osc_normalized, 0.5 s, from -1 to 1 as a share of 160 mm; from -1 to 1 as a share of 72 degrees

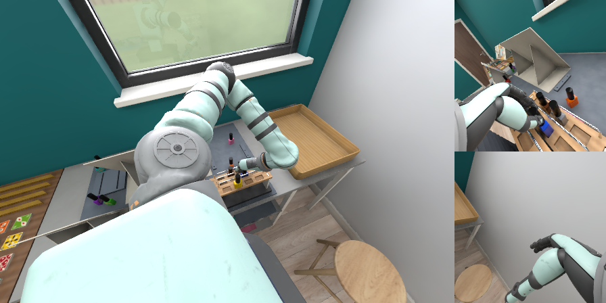R 494 -200 558, 0 0 -100, 100 0 0, 81, tips 13 -10 103, 18 89 104, 3 90 105. L 273 344 155, 10 30 -95, 89 -44 -5, 11, tips 15 -26 105, 19 -50 106, 3 -50 106. Base. Head 60 48. Camera 64 68 674, 29 58 -76, 86 -50 -6

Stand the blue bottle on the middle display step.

[0.000, 0.000, 0.000, 0.000, 0.000, 0.000, -1.00, 0.000, 0.000, 0.000, 0.000, 0.000, 0.000, 0.000, 0.000, 0.000, 0.000, 0.000, 0.000, 0.000, 0.000, 0.000, 0.64, -0.001, 0.103, 0.030, 0.008, -0.055, 0.016, -0.004, -0.047, 0.015, 0.000, 0.000, 0.000, 0.000, 0.000]
